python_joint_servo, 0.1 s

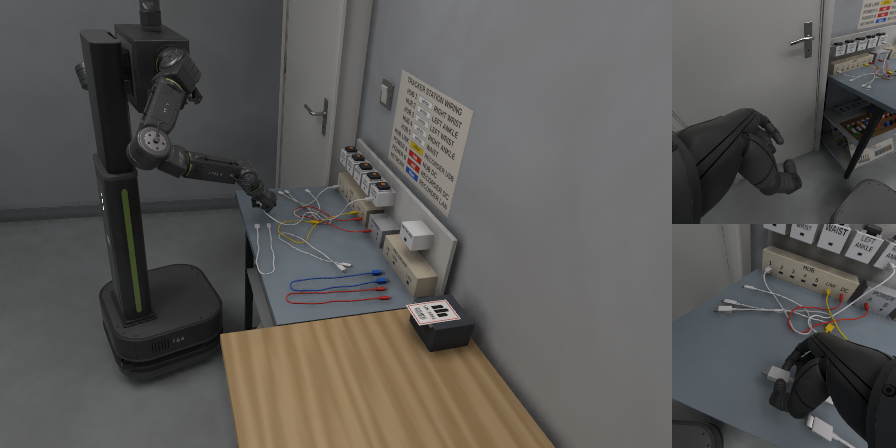R joints -55 42 25 118 60 -38 23, 269 -382 32, -2 43 -90, 94 -31 -17, 5, tips 15 26 90, 15 50 92, 6 38 53, -8 36 47, -18 35 43. L joints -49 39 44 131 93 -69 -8, 271 316 181, -14 -51 -85, -97 26 0, 15, tips 14 -20 90, 14 -58 91, 6 -37 62, -8 -34 56, -18 -33 50. Torso joints 780. Base. Camera -400 -1719 843, 52 70 -49, 83 -54 10
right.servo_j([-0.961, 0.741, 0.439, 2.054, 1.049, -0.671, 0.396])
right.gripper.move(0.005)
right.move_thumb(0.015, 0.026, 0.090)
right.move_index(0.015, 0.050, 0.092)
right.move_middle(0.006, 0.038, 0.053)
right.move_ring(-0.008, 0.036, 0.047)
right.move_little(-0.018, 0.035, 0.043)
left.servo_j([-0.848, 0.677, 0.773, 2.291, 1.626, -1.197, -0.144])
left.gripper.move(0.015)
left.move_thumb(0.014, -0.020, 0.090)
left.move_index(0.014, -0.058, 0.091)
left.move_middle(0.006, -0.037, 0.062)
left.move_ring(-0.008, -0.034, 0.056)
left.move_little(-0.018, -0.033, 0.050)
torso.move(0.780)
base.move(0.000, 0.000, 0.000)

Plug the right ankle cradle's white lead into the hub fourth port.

right.servo_j([-0.789, 0.499, 0.420, 2.192, 0.561, -1.011, 0.911])
right.gripper.move(0.000)
right.move_thumb(0.018, 0.049, 0.076)
right.move_index(0.020, 0.029, 0.076)
right.move_middle(0.006, 0.037, 0.054)
right.move_ring(-0.008, 0.036, 0.046)
right.move_little(-0.018, 0.034, 0.043)
left.move_thumb(0.015, -0.020, 0.090)
left.move_index(0.014, -0.059, 0.092)
left.move_middle(0.006, -0.037, 0.061)
